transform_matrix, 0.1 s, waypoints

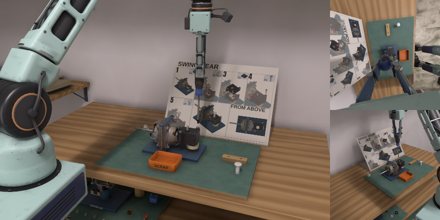R 566 -261 301, 1 -2 -100, -100 -9 -1, 31. Base. Camera -453 -464 533, 90 29 -34, 30 -95 0
matrix: 0.091 -0.996 0.007 0.566 -0.996 -0.091 -0.017 -0.261 0.018 -0.006 -1.000 0.301; gripper: 0.031
base: 0.000 0.000 0.000

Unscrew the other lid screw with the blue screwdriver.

matrix: -0.746 -0.666 -0.002 0.563 -0.665 0.746 -0.022 -0.260 0.016 -0.015 -1.000 0.295; gripper: 0.001
